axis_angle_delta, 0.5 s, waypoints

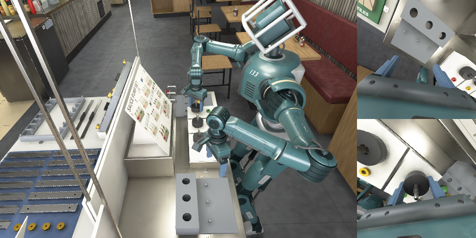R 367 -79 163, 0 0 -100, 78 -62 0, 57. L 323 411 250, 0 1 -100, 35 -94 -1, 90. Base. Camera 418 992 913, 4 -79 -61, -100 0 -6

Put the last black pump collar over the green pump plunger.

right position: 0.1 -0.1 -0.2; rotation: 0.00 0.00 -1.00 32.4; gripper: 4.8
left position: 0.0 0.0 0.0; rotation: 0.54 0.07 0.84 0.1
base: 0.0 0.0 0.0
